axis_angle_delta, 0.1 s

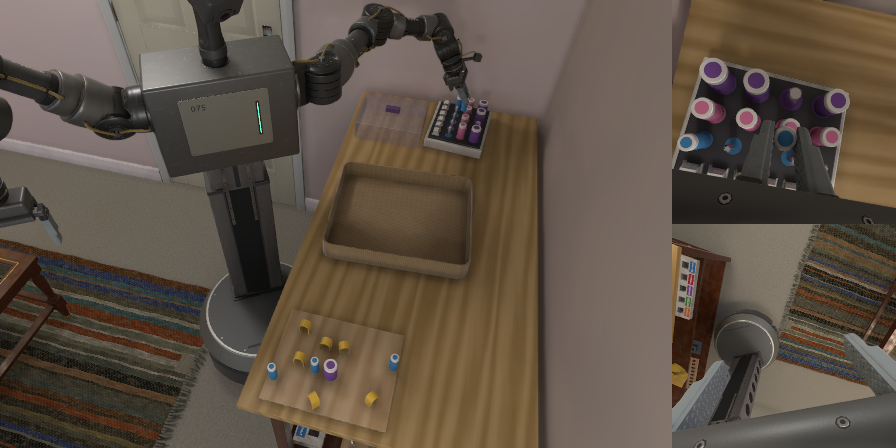R 430 -425 472, 0 0 -100, 0 -100 0, 110. L -151 865 165, 30 40 -87, 81 -59 0, 20. Base. Camera 1153 -27 1194, -63 19 -75, 29 96 1

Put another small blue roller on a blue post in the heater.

right position: 0.0 0.0 0.0
left position: -4.7 1.1 -0.2; rotation: 0.14 -0.04 0.99 3.0; gripper: 1.4
base: 0.0 0.0 0.0
